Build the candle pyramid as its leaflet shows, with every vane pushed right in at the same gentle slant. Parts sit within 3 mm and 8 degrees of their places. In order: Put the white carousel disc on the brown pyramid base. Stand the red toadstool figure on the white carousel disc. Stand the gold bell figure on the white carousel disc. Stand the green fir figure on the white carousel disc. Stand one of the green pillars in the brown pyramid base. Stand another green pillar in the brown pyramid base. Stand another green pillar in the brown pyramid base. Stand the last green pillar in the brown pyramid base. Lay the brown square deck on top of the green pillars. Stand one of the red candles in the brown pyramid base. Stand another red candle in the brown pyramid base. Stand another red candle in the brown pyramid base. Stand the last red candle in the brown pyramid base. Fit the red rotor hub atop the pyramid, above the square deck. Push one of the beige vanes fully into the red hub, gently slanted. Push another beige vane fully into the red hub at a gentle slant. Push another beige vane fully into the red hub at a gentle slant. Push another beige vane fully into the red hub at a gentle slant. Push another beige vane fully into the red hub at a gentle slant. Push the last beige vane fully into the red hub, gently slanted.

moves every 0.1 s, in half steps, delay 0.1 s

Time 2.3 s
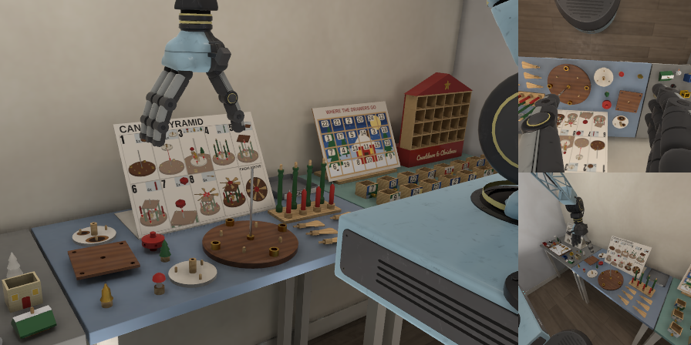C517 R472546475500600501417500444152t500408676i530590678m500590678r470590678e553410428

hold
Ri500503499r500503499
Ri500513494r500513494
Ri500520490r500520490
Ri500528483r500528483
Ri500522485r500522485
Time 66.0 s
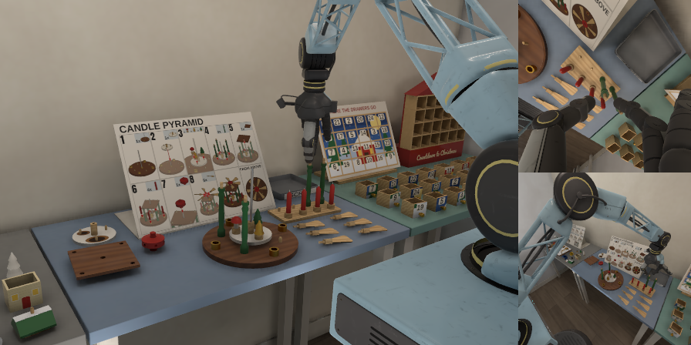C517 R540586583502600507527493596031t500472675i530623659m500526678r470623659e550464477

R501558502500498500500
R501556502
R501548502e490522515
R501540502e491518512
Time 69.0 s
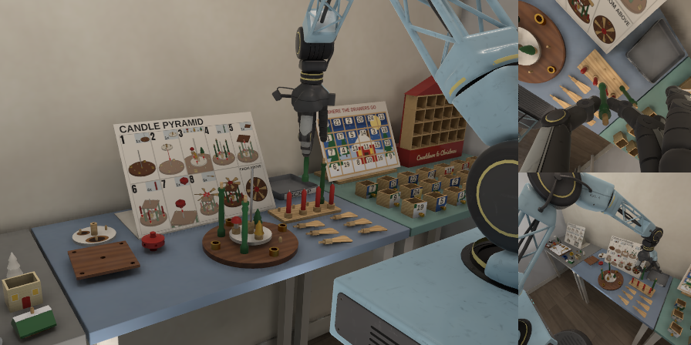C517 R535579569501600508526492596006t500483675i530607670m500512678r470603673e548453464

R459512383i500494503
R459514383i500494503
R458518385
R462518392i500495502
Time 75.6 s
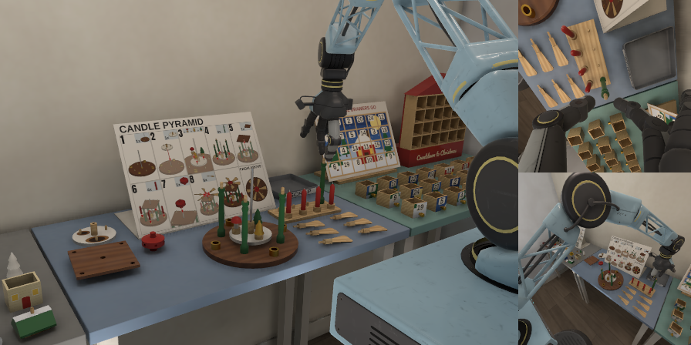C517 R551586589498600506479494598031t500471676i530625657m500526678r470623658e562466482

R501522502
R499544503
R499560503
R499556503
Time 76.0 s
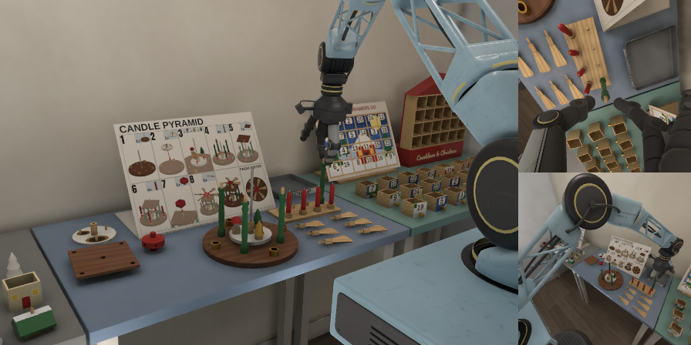C517 R551591589498600506480493598031t500471676i530625657m500526678r470623658e561468484

R499548503
R499538503
R498522501
R500506500
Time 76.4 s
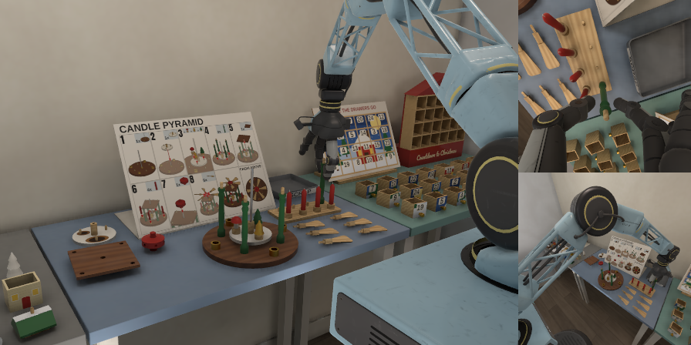C517 R551601590498600506480494598031t500471676i530625657m500526678r470623658e561473488

hold
hold
Rt500502500m500498500
Rt500505500m500495500
hold
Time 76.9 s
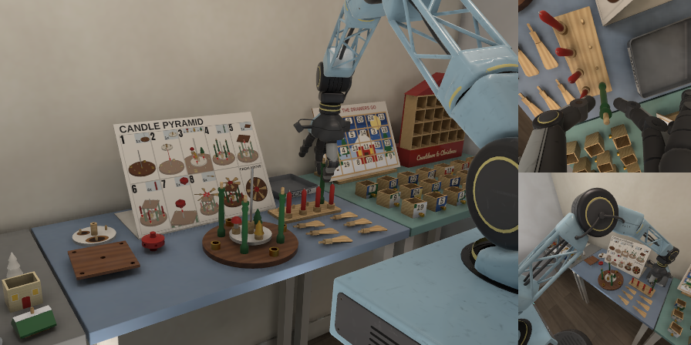C517 R551602590498600506480493598029t500472676i530625657m500525678r470623658e561473488

Rt500505500m500495500
Rt500505500m500495500
Rt500505500m500495500
Rt500505500m500495500
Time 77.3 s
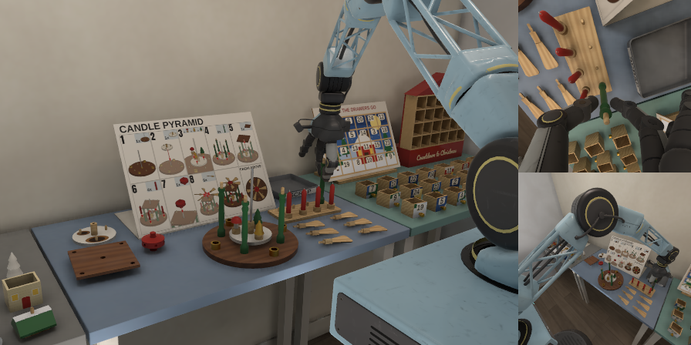C517 R551602590498600507480493598016t500479676i530625657m500518678r470623658e561473488

Rt500505500m500495500
Rt500505500m500495500
Rt500501500m500498500
Rt500504498i500498502m500492497r500500499
Rt500509496i500493506m500485493r500497503
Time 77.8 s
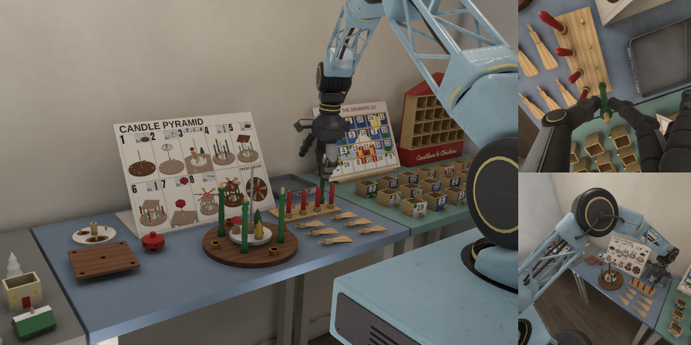C517 R551602590498600507480493598009t500482676i530625657m500515679r470623658e561473488

R500498500t500513494m500479490r500493506
R500480500i500492506m500481491r500492506
R499460498t500513495i500492506m500480491r500491506
R497436495i500492506r500493505e496472477
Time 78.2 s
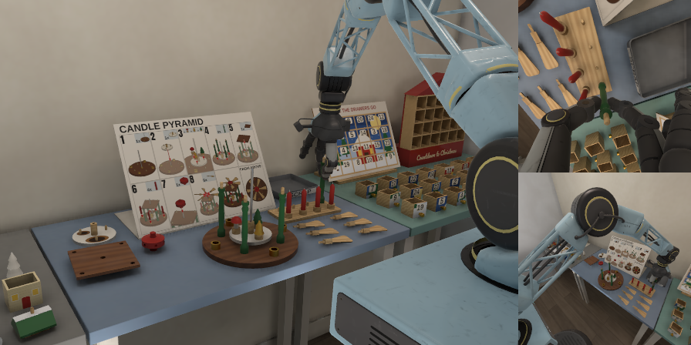C517 R551601590498600506480493598006t500484675i530618663m500513678r470616664e561473487

R489420490i500492505r500492505e493464469
R471412471i500492505r500492505e490450455
R452416449i500492505r500493504e483442443
R434440430i500492505r500494503e473442437
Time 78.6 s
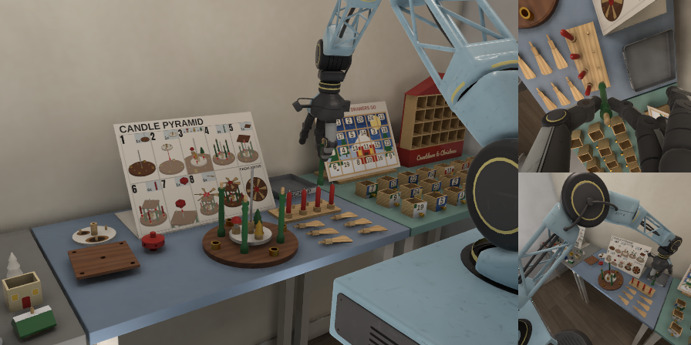C517 R548585587498600507480493598006t500484675i530608670m500513678r470606671e560464480

R422464418499498498500i500493504r500495502
R417486414497496499500r500495502
R415496411r500495502
R416502412498498501500
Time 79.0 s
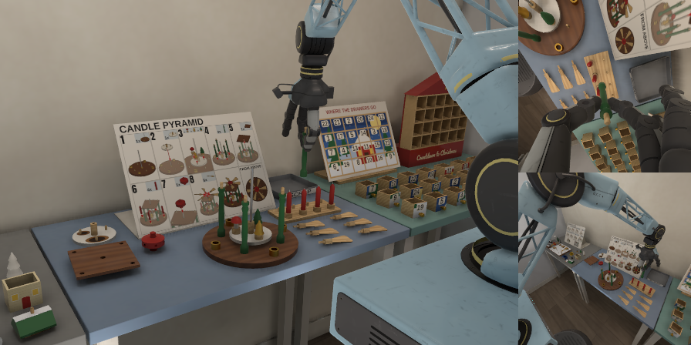C517 R530576568498600507478493597006t500484675i530599675m500513678r470598675e552451464

R418504411500498500500i500498501r500497502
R421508416500496500500
R426514421
R434522430
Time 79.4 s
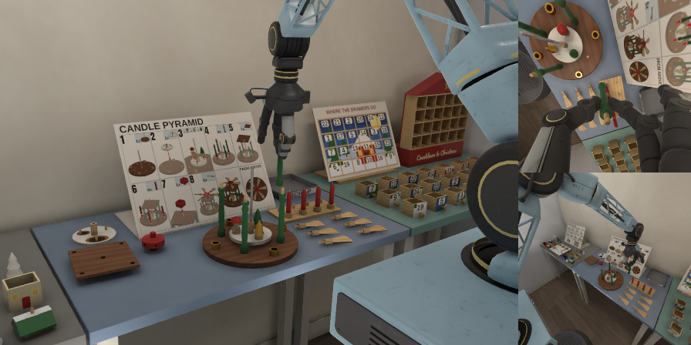C517 R513577550498600507476493597006t500484675i530598676m500513678r470595676e546446453

R444532440
R463548461498498501500
R483558482
R494560494
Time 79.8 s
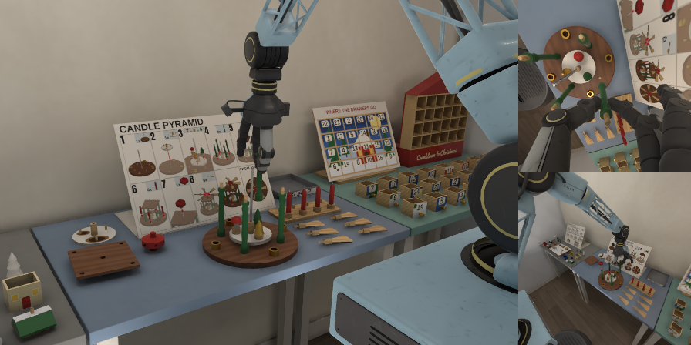C517 R503584539498600507475493597006t500484675i530597676m500513678r470595677e542446451

R499550498
R500528500500500500500
hold
hold
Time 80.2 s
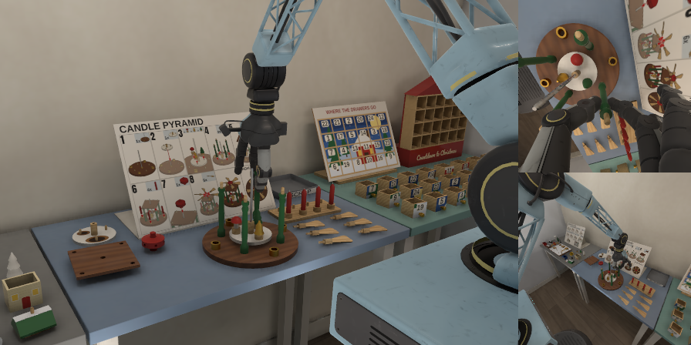C517 R502594538498600506475494597006t500484675i530597676m500513678r470595677e539450455

hold
R500508500
R501516497503498501500
R501520497
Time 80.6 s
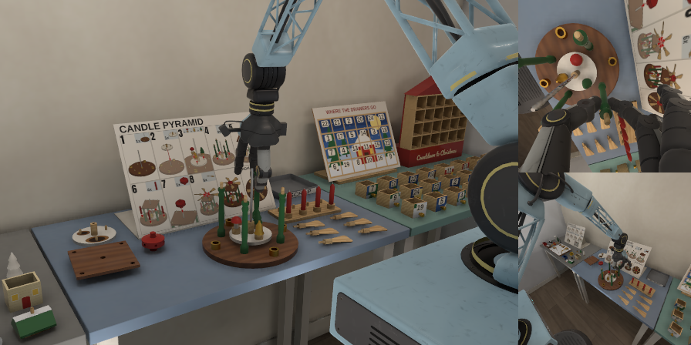C517 R502595538498600506475493597006t500484675i530597676m500513678r470595677e539450455

R501516497
R500510500
hold
hold
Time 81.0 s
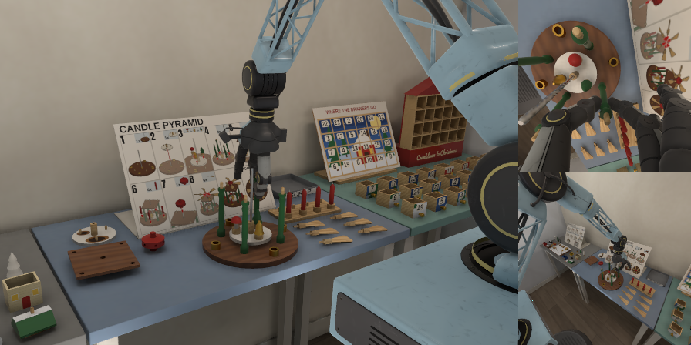C517 R502598538497600507474492596006t500484675i530597676m500513678r470595677e538451456

hold
R501510502
R501516502
R501514502
R502504499
